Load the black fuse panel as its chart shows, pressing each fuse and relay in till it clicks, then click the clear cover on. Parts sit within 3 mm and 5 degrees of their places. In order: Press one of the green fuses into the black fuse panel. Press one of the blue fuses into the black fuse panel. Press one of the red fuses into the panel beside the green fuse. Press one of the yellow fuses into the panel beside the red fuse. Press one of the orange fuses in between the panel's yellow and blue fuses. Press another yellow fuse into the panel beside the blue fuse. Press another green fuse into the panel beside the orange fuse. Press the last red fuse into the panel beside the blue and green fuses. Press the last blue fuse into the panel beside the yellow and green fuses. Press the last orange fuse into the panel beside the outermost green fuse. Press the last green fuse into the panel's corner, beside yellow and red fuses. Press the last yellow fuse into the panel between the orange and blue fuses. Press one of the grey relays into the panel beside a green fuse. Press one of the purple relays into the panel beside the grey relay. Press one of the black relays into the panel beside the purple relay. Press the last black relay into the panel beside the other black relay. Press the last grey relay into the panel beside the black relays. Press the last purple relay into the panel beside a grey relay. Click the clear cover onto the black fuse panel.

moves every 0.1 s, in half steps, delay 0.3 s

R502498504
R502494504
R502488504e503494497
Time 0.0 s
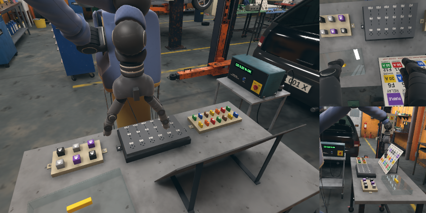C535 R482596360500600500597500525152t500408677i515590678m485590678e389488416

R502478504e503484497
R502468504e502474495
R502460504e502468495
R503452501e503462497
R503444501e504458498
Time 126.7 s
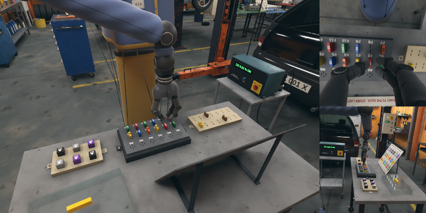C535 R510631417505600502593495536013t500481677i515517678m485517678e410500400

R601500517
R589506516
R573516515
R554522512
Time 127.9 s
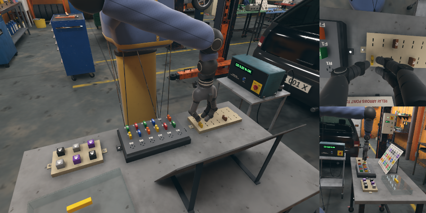C535 R550639423505600502593495537013t500481677i515517678m485517678e451508402

hold
R502508504
R502516504
R502524504
R501524502
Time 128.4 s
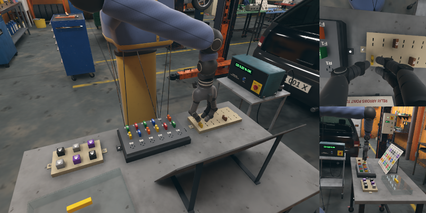C535 R550639423505600502593495537013t500481677i515517678m485517678e450508402

R499522503
R500516504t500505500i500497501m500497501
R502508504i500496501m500496501
R502502504t500506500i500496500m500495500
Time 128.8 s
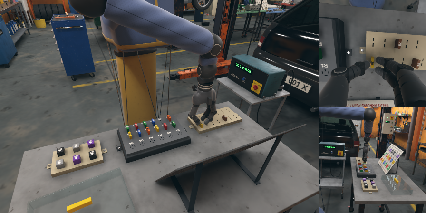C535 R550644423505600502593495537013t500481677i515517678m485517678e451511402

Rt500503500i500494500m500494500
Rt500506497i500495498m500495498
Rt500517492i500487494m500487494
Rt500527485i500480490m500480490
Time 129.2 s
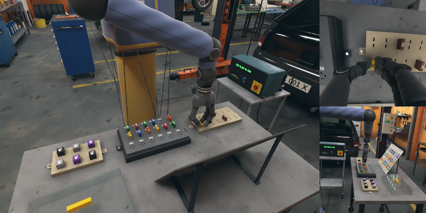C535 R550646423505600502593495537006t500486677i515514679m485514679e451513402

Rt500529484i500478489m500478489
R501488502i500478489m500478489
R501476502
R501456502
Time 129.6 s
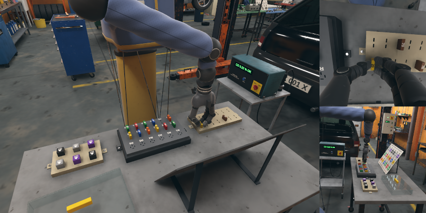C535 R550646424505600502593495537003t500487676i515512678m485512678e451513402

R495440504e488462499
R467428504e463448495
R437428503e430450491
R409450503e405468489
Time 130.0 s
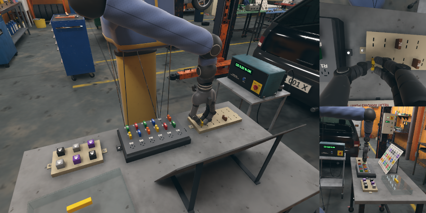C535 R550642423505600501593495537002t500487676i515512678m485512678e450511402

R394478505503500501500e396486491
R390492505e394494494
R392496504e391498498
R392502506e395504502
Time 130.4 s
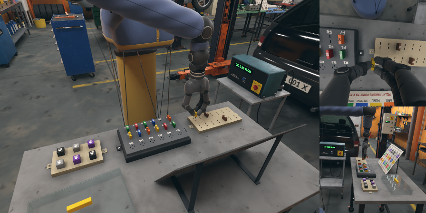C535 R538629424506600501593494537002t500487676i515512678m485512678e437500400

R404502507e401502504
R426510506500500500500e424508507
R444516504e443514506
R469524504e470518503
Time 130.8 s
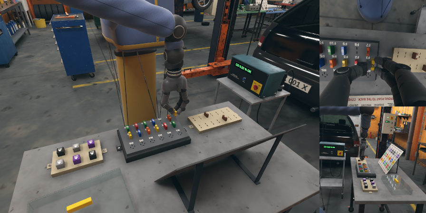C535 R515628424506600502593494537002t500487676i515512678m485512678e414499400

R490524502501500502500
R501518502
R502508504
R502500504
